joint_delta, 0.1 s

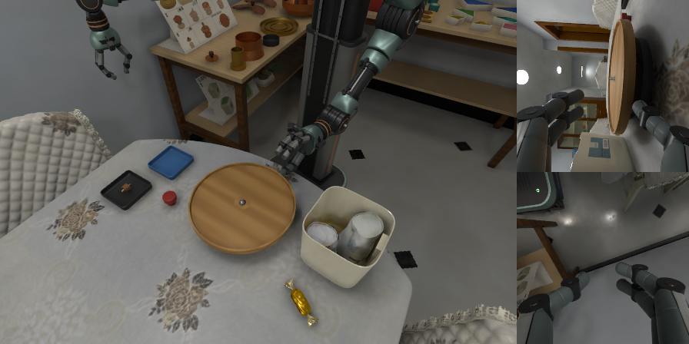R joints 24 25 66 23 -93 -6, 527 -442 114, -1 0 -100, 100 -7 -1, 32, tips 0 -25 146, 12 23 147, -12 24 147. L joints -27 -2 75 4 42 -5, 402 238 80, 100 6 -1, -1 0 -100, 60, tips 0 46 146, 12 -31 148, -12 -32 148. Torso joints 835. Base. Camera 791 571 611, -45 -49 -75, -73 68 -1

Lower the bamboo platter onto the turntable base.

R502500495501503366499t500500500i500500500m500500500 L444496595497463498499t500499500i500499499m500500499 B500500500
